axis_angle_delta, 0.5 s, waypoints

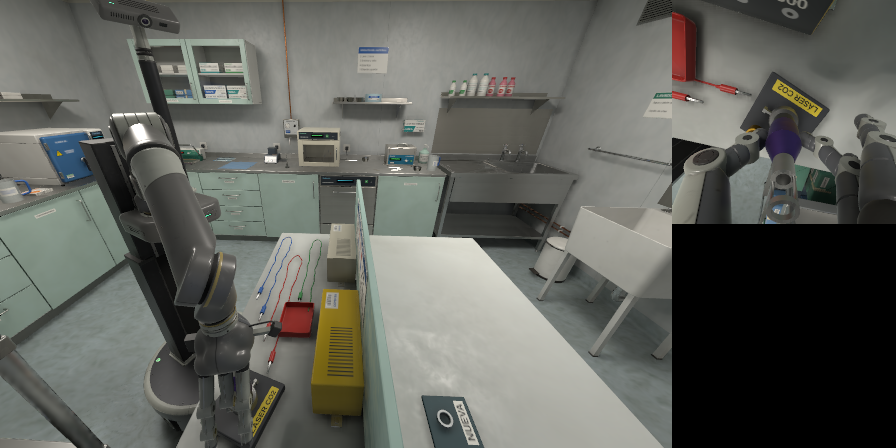R 710 -254 980, 0 0 -100, 62 -78 0, 37, tips 0 -32 175, 30 100 175, 0 29 178, -30 96 175. Base. Camera 1027 -416 1506, -42 78 -46, 88 48 1

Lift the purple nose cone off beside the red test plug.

position: -0.1 -0.1 0.1; rotation: 0.00 0.00 1.00 60.0; gripper: 2.2; thumb: 0.0 1.3 -0.4; index: 0.0 -0.1 0.0; middle: 0.0 -2.1 -0.7; ring: 0.0 -0.1 0.1
base: 0.0 0.0 0.0
